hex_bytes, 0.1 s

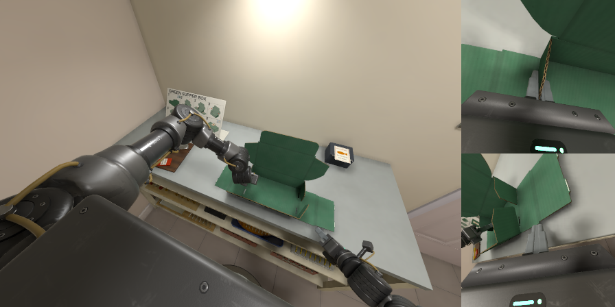R 363 680 190, -9 57 82, 74 59 -33, 0. L 100 695 462, 25 83 49, 91 -3 -42, 2. Base. Camera 1573, 0 74 68, 100 0 0

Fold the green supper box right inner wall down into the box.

816803834800800800FFC8118027EA78D8107B6FF6800800800
